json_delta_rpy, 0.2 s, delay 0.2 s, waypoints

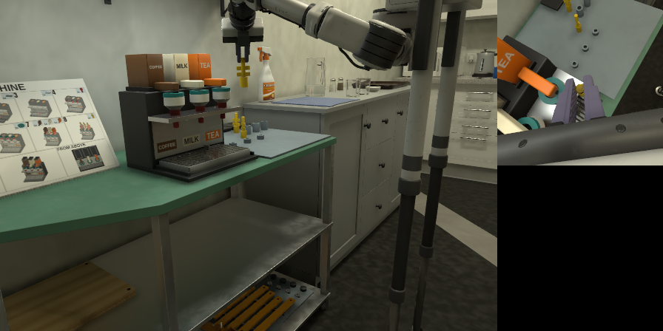R 579 298 1115, 44 -51 -74, -74 -67 1, 11. Base. Camera -147 1172 1103, 61 -74 -27, -78 -63 -3

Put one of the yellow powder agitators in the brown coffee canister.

{"arm": {"position": {"x": 13.5, "y": 87.8, "z": 53.1}, "rotation": {"roll": -1.4, "pitch": -1.8, "yaw": 14.6}, "grip": 0.00}, "base": {"forward": 0.1, "left": -0.4, "turn_left": 0.0}}
